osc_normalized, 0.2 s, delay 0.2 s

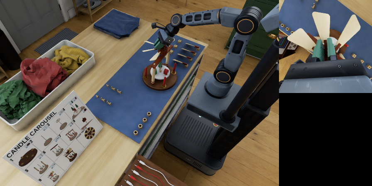R 472 76 303, 41 41 -82, 70 -71 0, 13. Base. Camera 66 910 1083, 32 -50 -81, -84 -54 0

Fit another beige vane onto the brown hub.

[-0.033, -0.065, 0.129, -0.029, 0.032, 0.020, 0.73, 0.000, 0.000, 0.000]
